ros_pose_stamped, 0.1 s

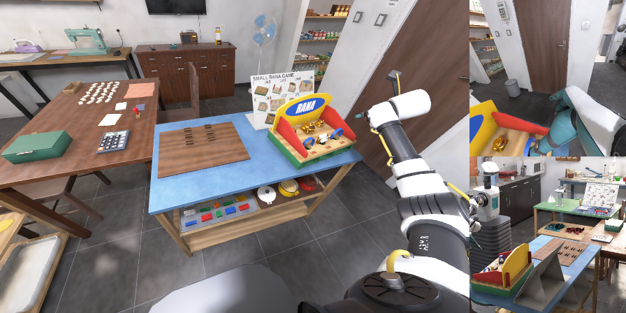R 511 -761 1041, 67 -8 -74, 0 -99 11, 70, tips 15 -12 123, 15 103 124, 6 44 74, -10 40 66, -22 39 59. Base. Head -17 41. Camera 116 -32 1375, 66 -22 -72, -30 -95 2
pose: {position: {x: 0.5111, y: -0.7605, z: 1.0413}, orientation: {x: 0.932, y: 0.022, z: 0.358, w: 0.051}}
gripper: {position: 0.0702}
thumb: {thumb_x: 0.0146, thumb_y: -0.0118, thumb_z: 0.1231}
index: {index_x: 0.0149, index_y: 0.1034, index_z: 0.1244}
middle: {middle_x: 0.0060, middle_y: 0.0435, middle_z: 0.0740}
ring: {ring_x: -0.0097, ring_y: 0.0400, ring_z: 0.0661}
little: {little_x: -0.0215, little_y: 0.0393, little_z: 0.0590}
base: {forward: 0.0000, left: 0.0000, turn_left: 0.000}
head: {pan: -0.302, tilt: 0.711}

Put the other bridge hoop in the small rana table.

finished: true
